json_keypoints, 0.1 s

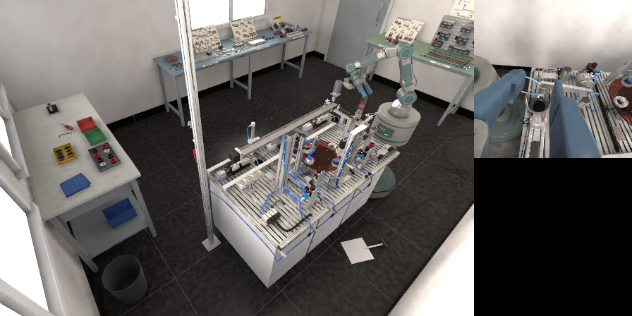R 422 -168 1179, 13 82 -56, 97 -21 -9, 47. Base. Camera 2384 669 2240, -45 -57 -68, -78 62 0
{"arm": {"points": [407.0, -266.4, 1246.8, 389.5, -161.1, 1182.4, 455.0, -175.4, 1176.4]}, "base": [0.0, 0.0, 0.000]}

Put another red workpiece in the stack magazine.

{"arm": {"points": [408.2, -266.4, 1255.4, 392.1, -161.3, 1191.1, 454.7, -175.0, 1185.2]}, "base": [0.2, 0.0, 0.000]}
